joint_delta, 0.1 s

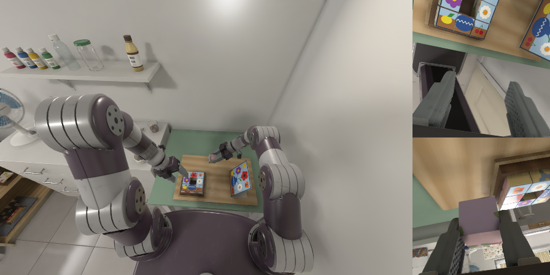R joints -3 57 26 66 -121 -59 42, 494 -2 131, -15 73 -67, -99 -14 6, 41. L joints 14 9 11 140 -137 -36 -43, 289 153 270, -2 -42 -91, 18 -89 41, 60. Torso joints 777. Base. Camera 20 7 870, 65 5 -75, 8 -100 0

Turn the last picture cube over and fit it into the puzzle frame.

R518568463433458399475494 L402457584493728621400500 B500500500
